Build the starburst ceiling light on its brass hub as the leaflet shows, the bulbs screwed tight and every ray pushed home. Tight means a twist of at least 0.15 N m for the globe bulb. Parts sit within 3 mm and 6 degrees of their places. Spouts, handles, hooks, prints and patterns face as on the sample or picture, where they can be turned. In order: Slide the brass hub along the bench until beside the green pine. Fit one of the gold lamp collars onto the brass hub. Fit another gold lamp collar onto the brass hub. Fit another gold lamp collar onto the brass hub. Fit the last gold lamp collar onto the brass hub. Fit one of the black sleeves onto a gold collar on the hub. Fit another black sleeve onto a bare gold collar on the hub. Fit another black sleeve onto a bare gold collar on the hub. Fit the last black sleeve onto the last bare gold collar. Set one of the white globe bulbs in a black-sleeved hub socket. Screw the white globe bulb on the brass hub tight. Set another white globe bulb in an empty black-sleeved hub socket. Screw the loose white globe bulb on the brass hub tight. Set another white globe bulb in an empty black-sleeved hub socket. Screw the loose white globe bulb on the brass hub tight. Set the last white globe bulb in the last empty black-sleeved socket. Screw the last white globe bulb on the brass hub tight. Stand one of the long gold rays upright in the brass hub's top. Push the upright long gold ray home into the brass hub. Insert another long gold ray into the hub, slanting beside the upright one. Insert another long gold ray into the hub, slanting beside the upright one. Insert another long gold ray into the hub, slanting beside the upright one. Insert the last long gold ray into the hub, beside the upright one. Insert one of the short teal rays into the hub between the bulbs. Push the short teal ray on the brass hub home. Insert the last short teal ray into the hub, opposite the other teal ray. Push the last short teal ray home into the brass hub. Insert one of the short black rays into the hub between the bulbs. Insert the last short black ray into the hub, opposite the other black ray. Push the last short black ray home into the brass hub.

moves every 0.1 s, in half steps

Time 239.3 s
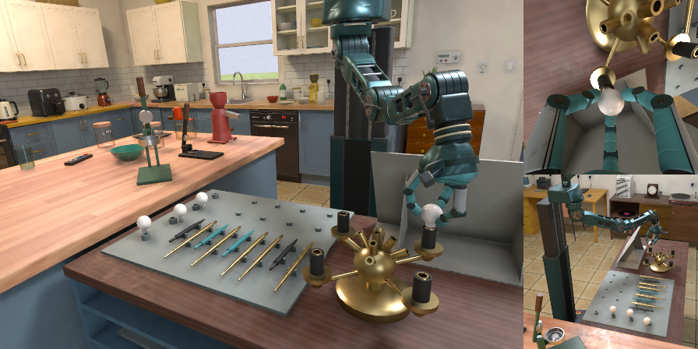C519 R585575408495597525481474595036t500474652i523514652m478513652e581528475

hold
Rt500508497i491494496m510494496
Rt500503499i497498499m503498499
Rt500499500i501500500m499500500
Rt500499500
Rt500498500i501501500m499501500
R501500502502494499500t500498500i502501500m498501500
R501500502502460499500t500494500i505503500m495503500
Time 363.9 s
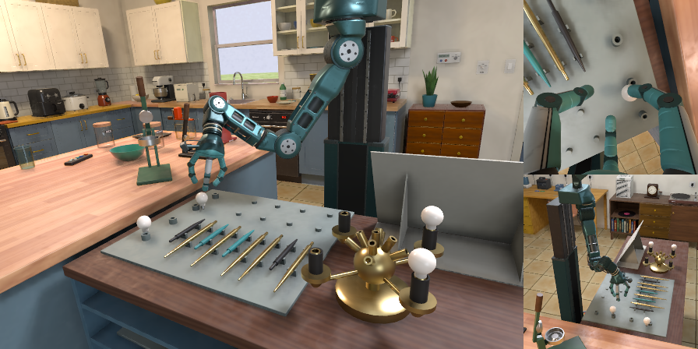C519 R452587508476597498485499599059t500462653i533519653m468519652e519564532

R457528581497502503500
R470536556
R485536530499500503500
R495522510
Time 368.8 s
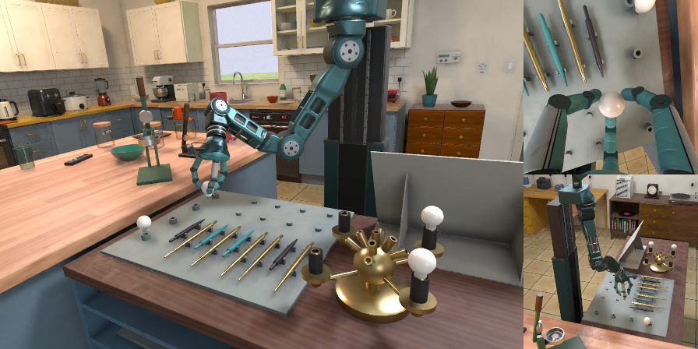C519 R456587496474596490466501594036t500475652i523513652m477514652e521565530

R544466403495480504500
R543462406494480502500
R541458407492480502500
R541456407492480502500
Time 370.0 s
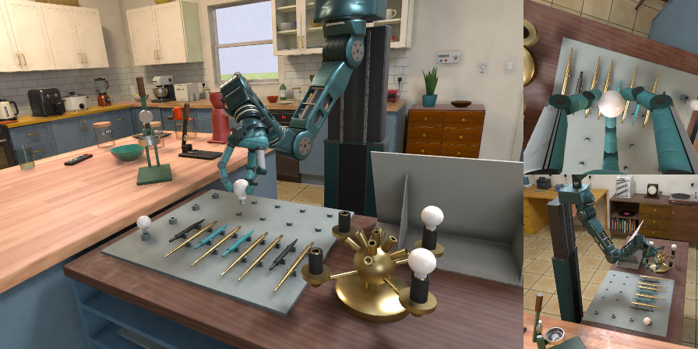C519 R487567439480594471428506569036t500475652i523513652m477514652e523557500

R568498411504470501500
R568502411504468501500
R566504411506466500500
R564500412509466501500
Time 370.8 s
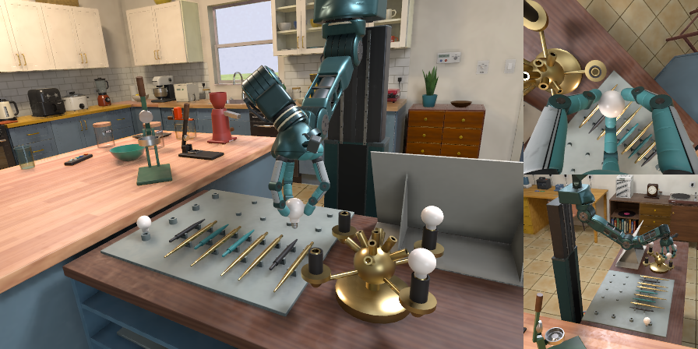C519 R516564399493597475404500527036t500476652i523513653m477513652e531538473

R559500435502476499500i485491494
R539520458500484500500
R517532482
R503526497t500510497i488492495m511493496
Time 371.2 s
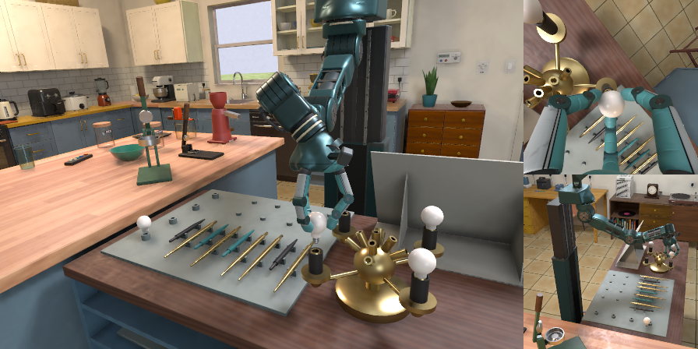C519 R524569392495597475402499517036t500476652i523513653m477513652e535531467

R498510501t500508497i490493496m509495496
Ri490493496
Ri490493496
Ri490493496
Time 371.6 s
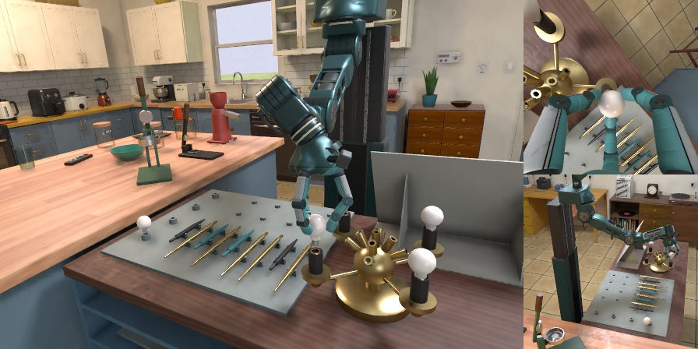C519 R523569392495597474402500518036t500475653i523513653m477514652e535532467

R500506500499500498500
R500512500
R501516502
R500516500
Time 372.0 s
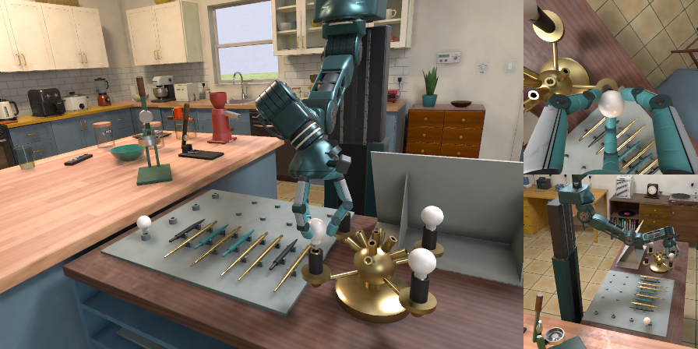C519 R524572392496597474402501518036t500475652i523513653m477514652e535533468

R500516500
R500514500
hold
Rt500509496i489492495m510494496
Rt500510497i487491495m511493496
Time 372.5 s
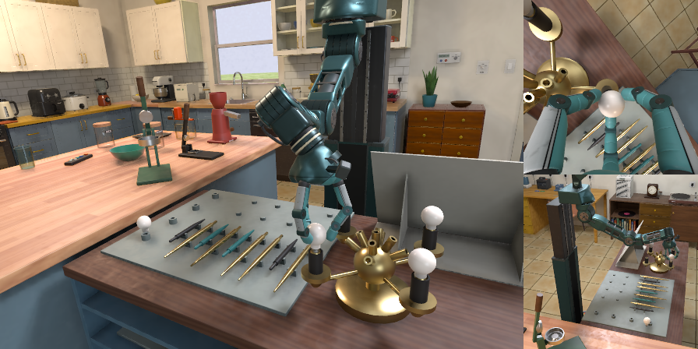C519 R523574392496596474402500518036t500475652i523513653m477513652e535534468

Rt500511496i486491494m513493495
R501502502500506500500t500512496i485490494
R502504499500542500500i485490493
R502504499500584500500i485490493
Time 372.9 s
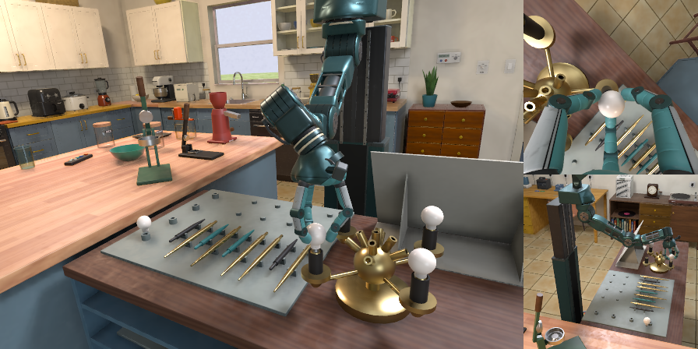C519 R523574392491596475407500537035t500475653i523513653m477513652e537536469

R504504499500604500500i486490493
R503504497500610500500i486490493
R501504497500610500500t500512495i486490493
R501504497500610500500i486490494
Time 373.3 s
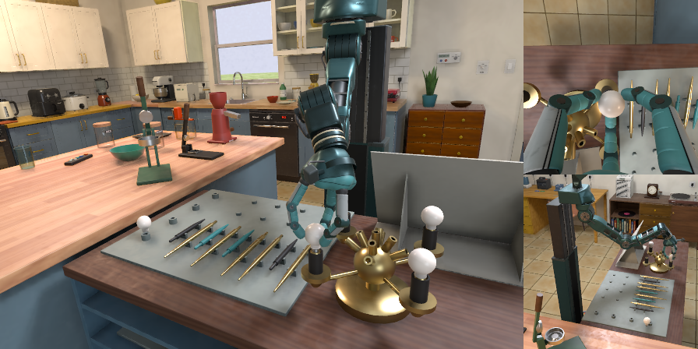C519 R523574391476597489460500592035t500475653i523513652m477513652e546545472

R501504497500608500500i486490494
R499502498500602500500i486490494
R499502498499566503500i486490494
R500502500499526503500i486490494
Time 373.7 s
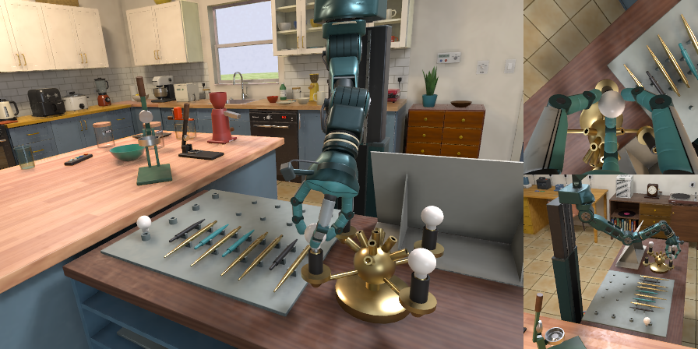C519 R523574391474596504517501599035t500476652i523513653m477513652e553541467

Ri486490494
Ri486490494
Rt500509496i489492495m510494496
Rt500503499i496497499m503498499
Rt500499500i501500500m499500500
Rt500499500m499501500
Rt500499500i501501500m498501500
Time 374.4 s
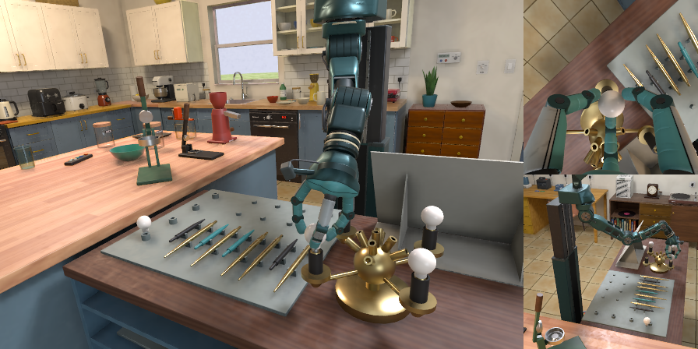C519 R523574391473596504517501599038t500474653i524514653m476514652e553542467

Rt500498500i502501500m498501500
R500500500502494499500t500493500i505503500m495503500
R501496502505460496500t500492500i505503500
R501492504509424495500
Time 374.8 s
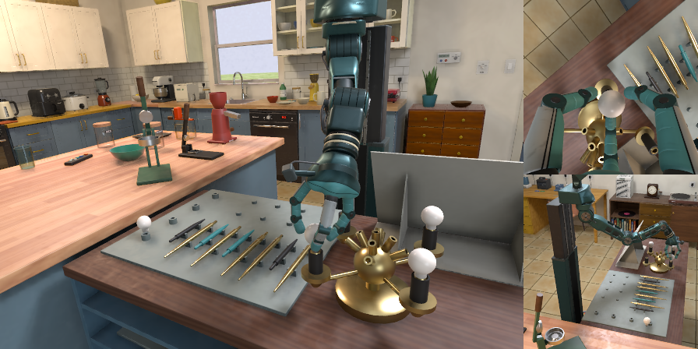C519 R523574391474597503506499600049t500467653i529516653m471516652e552542468

R499494503511406494500t500498500
R498496501511402496500
R498498501512400498500
R498500501513400500500
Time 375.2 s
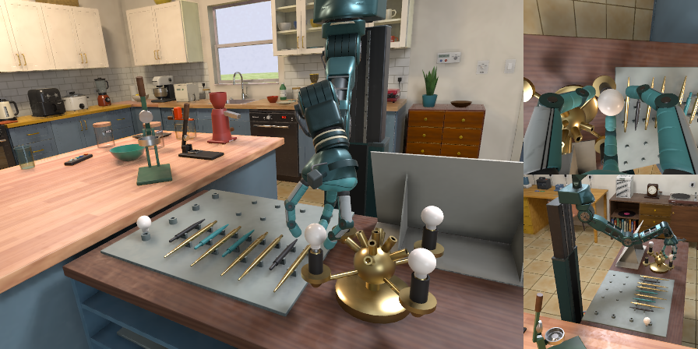C519 R523574392477597494440491579053t500465653i530517653m470517652e545539468

R498498501511400503500m500500501
R498498501510400505500
R498500501508402506500
R498500501507402508500
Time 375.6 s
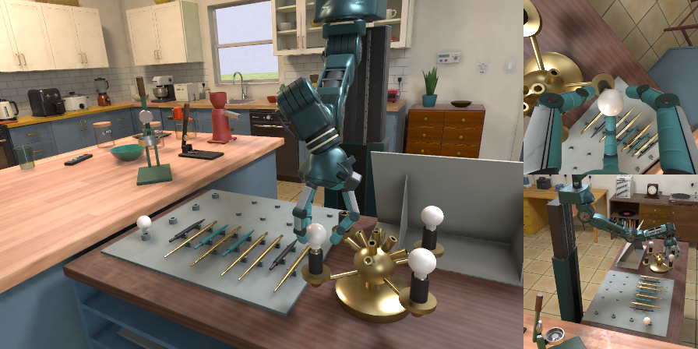C519 R523574392481597486403484519053t500465653i530517653m470517653e540528464

R500500500505400509500
R502498499503406510500
R503498501502440506500
hold
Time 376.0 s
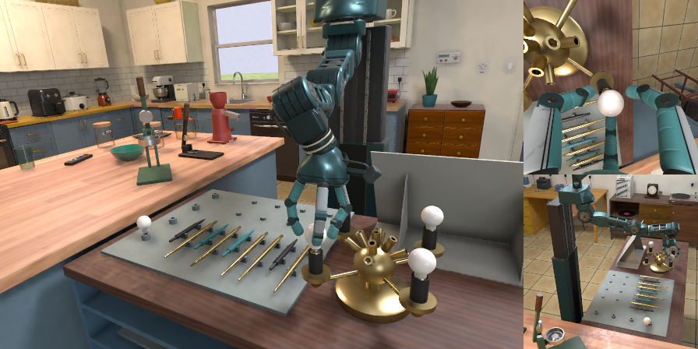C519 R523574392486597479411478459053t500465653i530517653m470517653e538514459

hold
hold
Rt500504500i497498500m503498500
Rt500506500i495497500m505497500
Rt500506500i495497500m505497500
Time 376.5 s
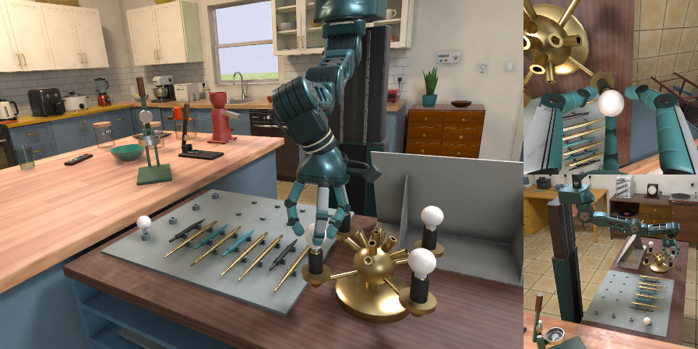C519 R523574392486597479412478458047t500468653i528516653m473516653e538514459

Rt500506500i495497500m505497500
Rt500506500i495497500m505497500
Rt500506500i495497500m501499500
Rt500503499i496498498m504497498
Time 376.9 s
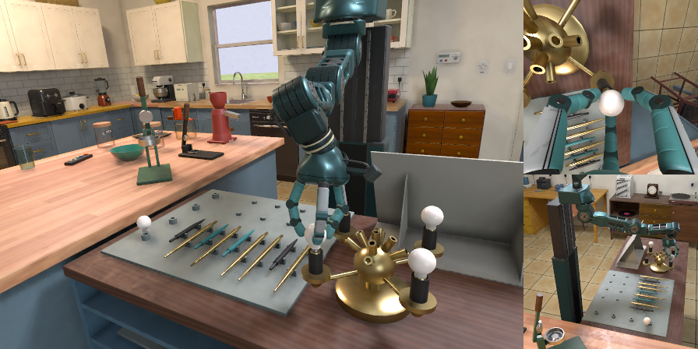C519 R523574392486597479412478458038t500474654i524514654m475514654e538514459

R500500500501508502500t500507497i491495496m510494496
R499502498501542502500t500508496i489494495m512493495
R501500497500578500500
R501500496500602500500
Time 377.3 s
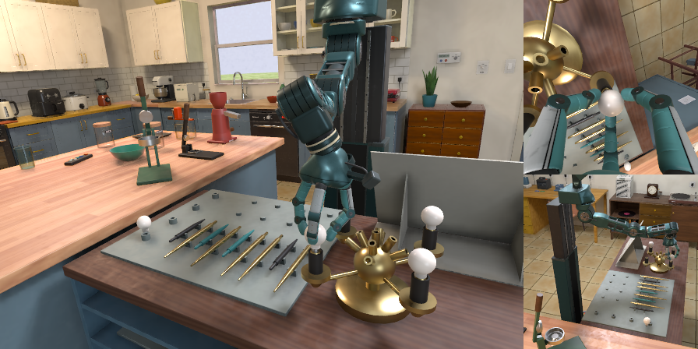C519 R523574392479597486403478494036t500474652i523513653m477513653e540520460

R501500496500612500500
R501500496498618501500t500508497
R501500496498618501500t500509497i488493495m513493495
R499500496500618500500t500510496i487492494m514492494
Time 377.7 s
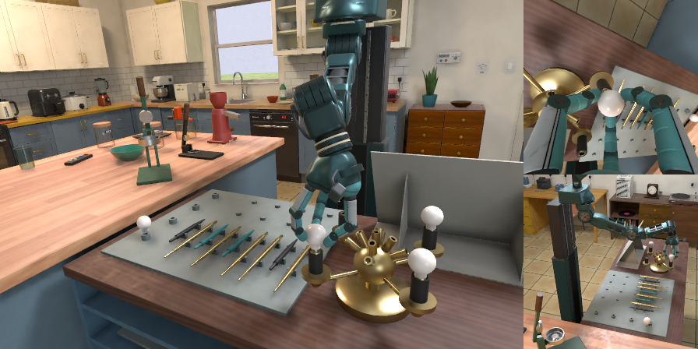C519 R523574391474597504424478561036t500474652i523513653m477514653e544527462

R499500496500618500500t500511495i486492493m515491493
R497500497498618501500
R497500497498616501500t500511496i486492494
R497498497498584501500
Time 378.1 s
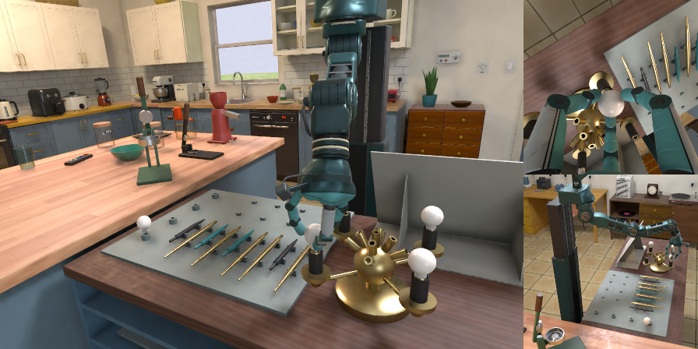C519 R523574391488597523505478597036t500475652i523513652m477513653e547523459

R499498498498538501500
Rt500509497i488493495m513493495
Rt500508498i490494496m511494496
Rt500508497
Rt500504498i495497498m505497498
Rt500500499i500500499m500500499
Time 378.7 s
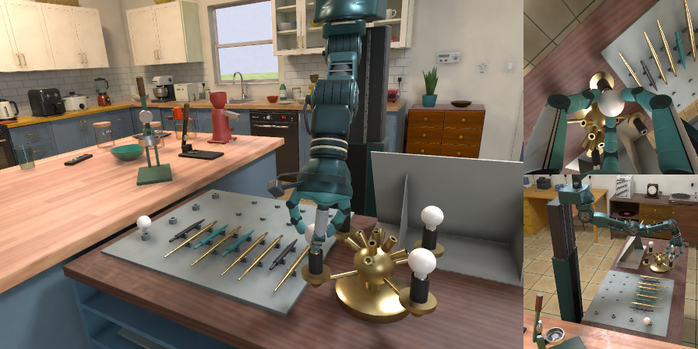C519 R523574391490597523513478597038t500474652i524514653m476514653e547521458

Rt500499500i501500500m499500500
Rt500498500i501501500m499501500
Rt500498500i501501500m499501500
R500500500502498499500t500496500i503502500m497502500
R501500502502466499500t500494500i505503500m495503500
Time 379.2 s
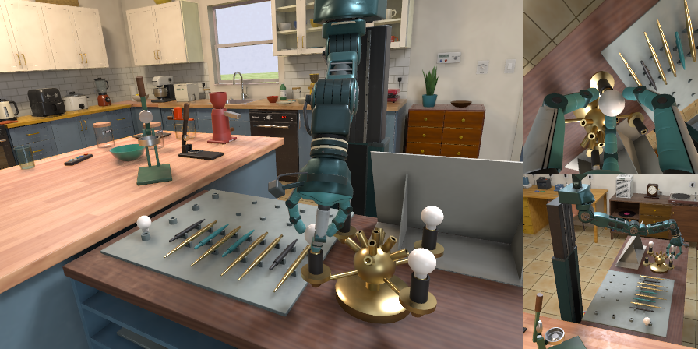C519 R523574391489597523510478597045t500470652i527515653m473516653e547521458

R502500506500420500500t500495500
R502502506500392500500
R502502506500384500500t500498500
R501500504500382500500t500499500
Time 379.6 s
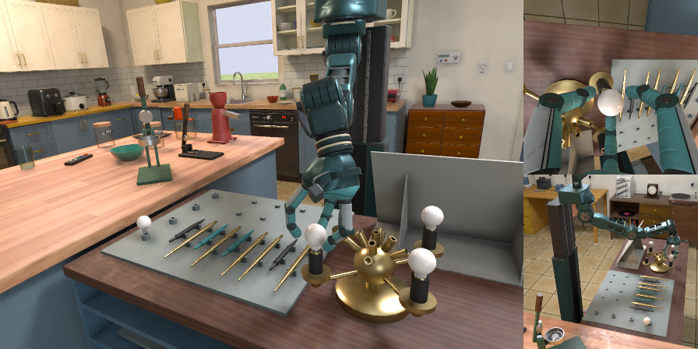C519 R523574392476597509440478577053t500465652i530517653m470518653e545528461

R499502504502382499500
R499498503502382499500
R499498503500382500500
R497500503500382500500
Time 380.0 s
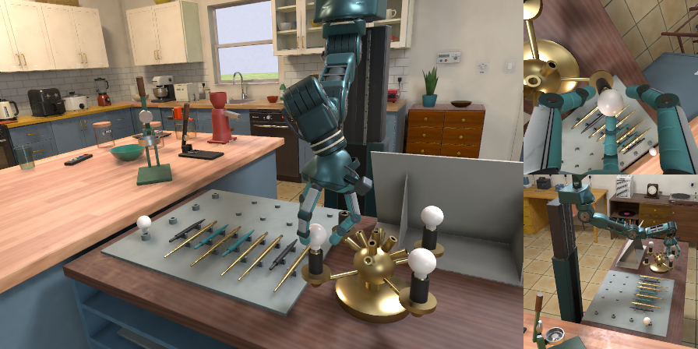C519 R523574392475596490404477515053t500465652i530517653m470518653e541525461

R496500501500384500500
R499498503502418499500
R503498501502464499500
R502500499500492500500
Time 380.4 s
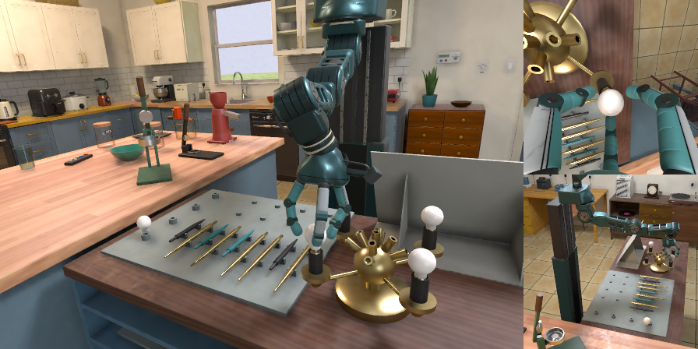C519 R523574392485597479412477459053t500465652i530517653m470518653e539514459

hold
hold
Rt500501500i498499500m502499500
Rt500505500i495497500m505497500
hold
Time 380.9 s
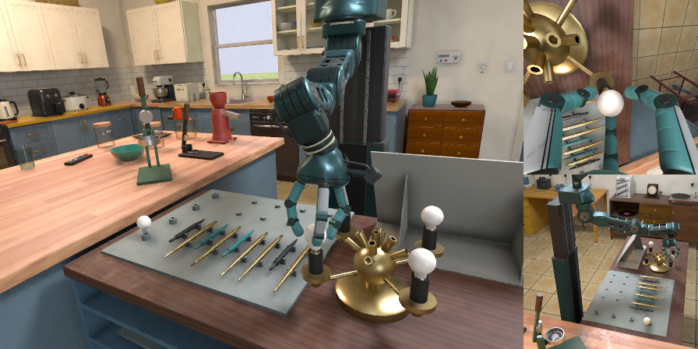C519 R523574392485597479412477459047t500468652i527516653m472516653e539514459

Rt500505500i495497500m505497500
Rt500505500i495497500m505497500
Rt500505500i495497500m505497500
Rt500501500i498499499m501499499
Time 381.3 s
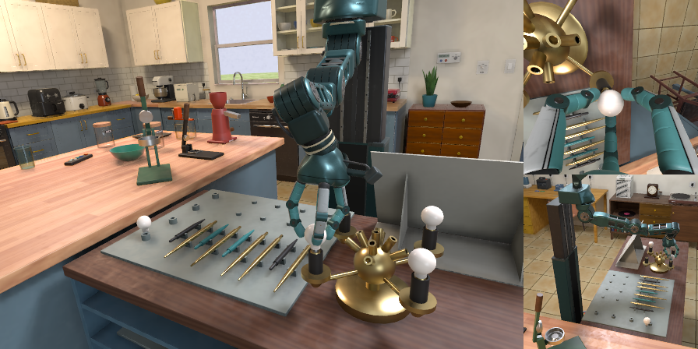C519 R523574392485597479412477459038t500473653i523513653m476514654e539514459

R500500500500508500500t500504498i494497497m507496497
R499500498500546500500t500508497i489494495m512493495
R501500497500586500500t500510496i487493494m513492494
R501500497500608500500i488493495
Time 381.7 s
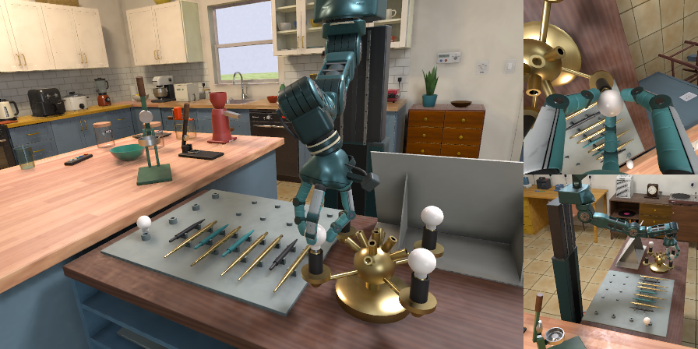C519 R523574391478597487403477498036t500473652i522513652m477513653e540521460

R501500497500616500500
R501500496500618500500t500511496i487492494m514492494
R501500496498618501500
R499498496498618501500
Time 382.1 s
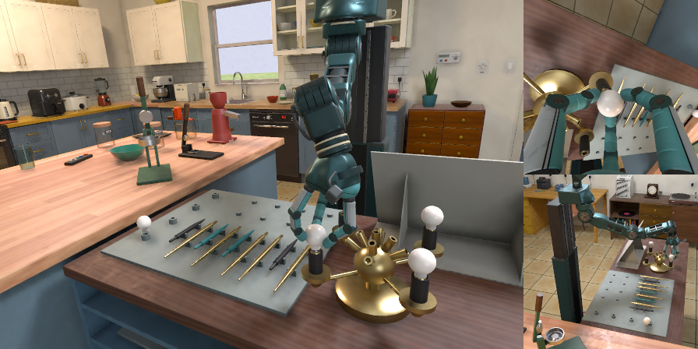C519 R523574391475597508435477572036t500473652i522513652m477513652e544527461

R499498496498618501500
R497500497500618500500
R497500497500612500500
R499498498498574501500
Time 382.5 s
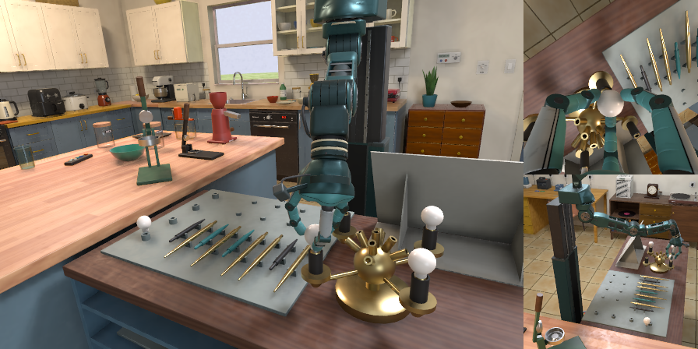C519 R523574391489597524508477597036t500474652i522513652m477513653e547522459

R499498498499530503500
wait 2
Rt500508497i489493495m512493495
Rt500503499i496497499m504497499
Rt500499500i501500500m499500500
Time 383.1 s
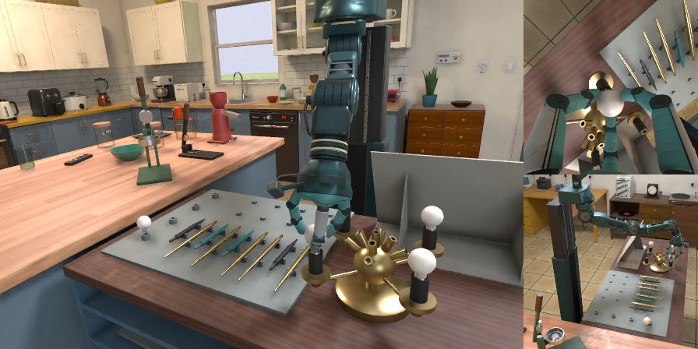C519 R523574391490597524514477596037t500473652i523513653m476514653e547520458

Rt500499500
Rt500498500i501501500m499501500
R501500502499492498500t500498500i502501500m499501500
R503500503501452497500t500495500i505503500m496503500
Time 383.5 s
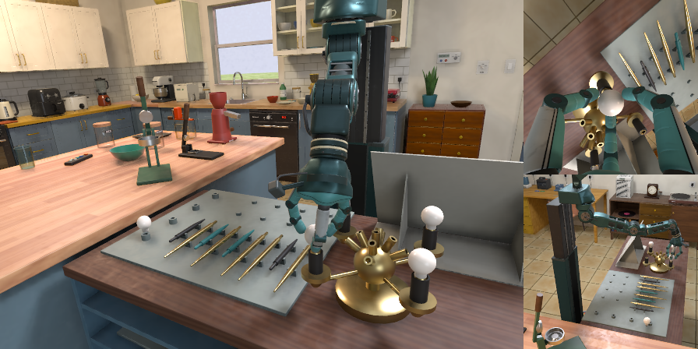C519 R523574391489597523508478597042t500470652i525514653m474515653e547521458

R503502503502408499500t500495500i505503499m495503499
R503502503500386500500t500496500i504502500
R501500504498384501500
R501500504500382500500
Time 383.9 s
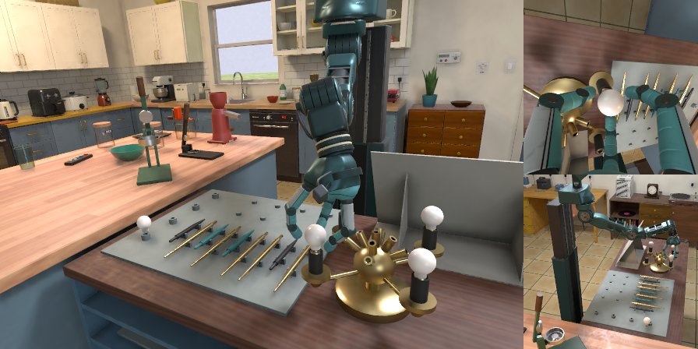C519 R523574391475596508435477573052t500466652i529517653m470517652e545528461

R499500504500382500500
R499498503499382498500
R497500503501382497500
R497500503502382499500
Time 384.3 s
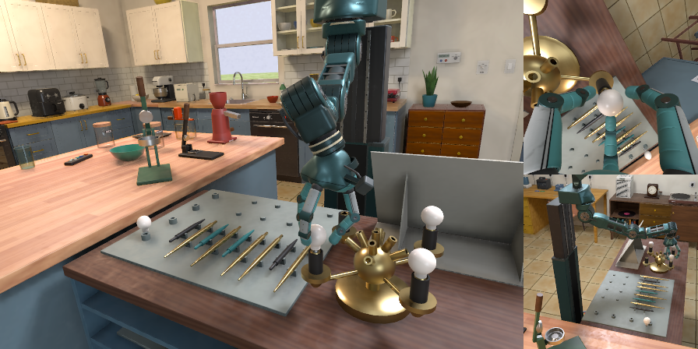C519 R523574392478597486403477498053t500466652i529517653m470518652e541524461

R499500503500390500500
R501500502499430498500
R501498502
R500498500500496500500
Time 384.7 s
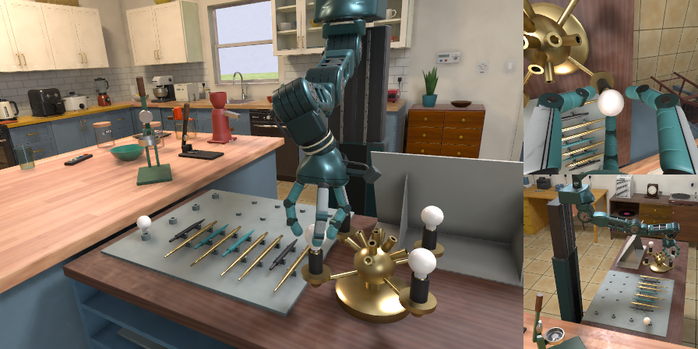C519 R523574392486597478412478458053t500466652i529517653m470518652e538514459

hold
hold
Rt500502500i497498500m502499500
Rt500505500i495497500m504498500
hold
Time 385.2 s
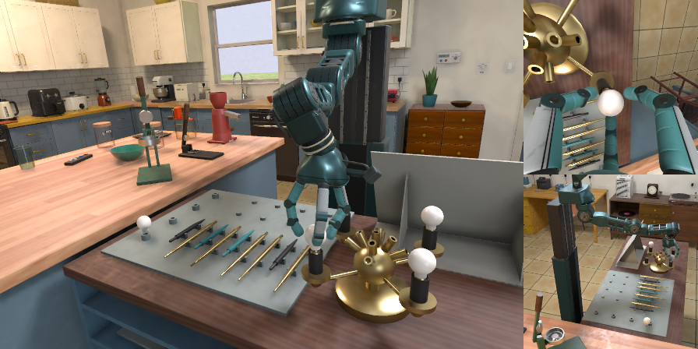C519 R523574392486597478412478458046t500469652i526515653m472516652e538514459

Rt500505500i495497500m504498500
Rt500505500i495497500m504498500
Rt500505500i495497500m504498500
Rt500499500i500500499m504498500
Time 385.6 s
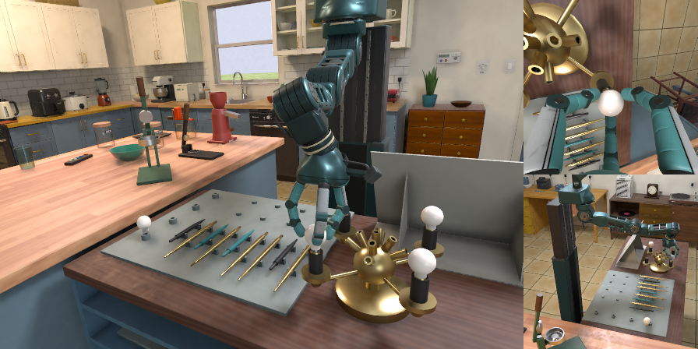C519 R523574392486597478412478459038t500473653i523513653m475514653e538514459

R500500500500508500500t500502499i496498498m502499499
R499502498500542500500t500507497i491495496m507496497
R501502497500580500500t500510497i488493495m509495496
R503500497500602500500
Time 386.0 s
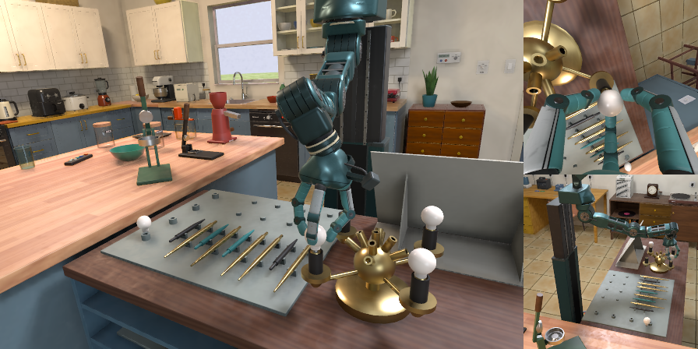C519 R523574391479597486403478495036t500473652i522513652m477514652e540520460

R503500497500612500500t500510497i488493495m510494496
R501500497500618500500t500508497i489493496m509495497
R501500497500618500500t500509497i488493495m510494496
R501500497500618500500t500511496i486492494m512493495
